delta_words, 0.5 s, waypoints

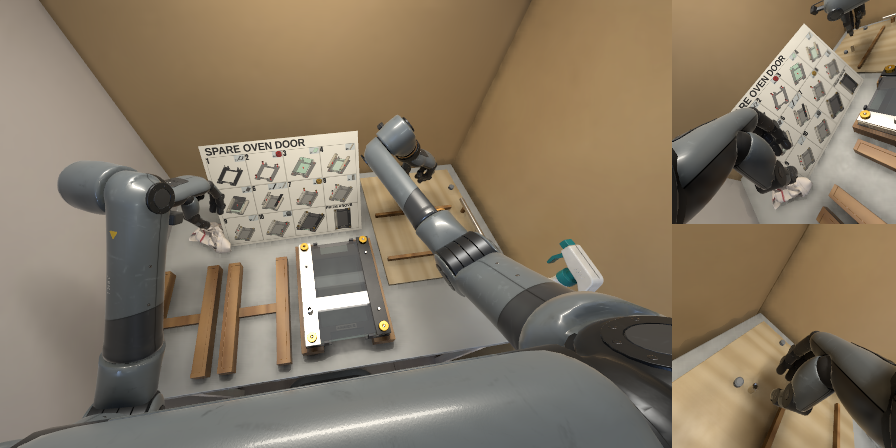R 243 575 583, 0 100 2, 96 -1 28, 22, tips 17 28 124, 25 66 125, 6 66 125, -13 40 67. L -282 459 345, 0 100 1, -30 1 -95, 25, tips 17 -26 123, 25 -68 124, 6 -68 124, -13 -41 67. Base. Camera 659, 0 82 58, 100 0 0

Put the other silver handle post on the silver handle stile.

R left 1 down 3 away 3 tipaway 0 open 1t500499500i500500500m500500500r500500500 L down 2 away 3 tipaway 0 open 1t499500500i500500500m500499500r500500500 B518500500
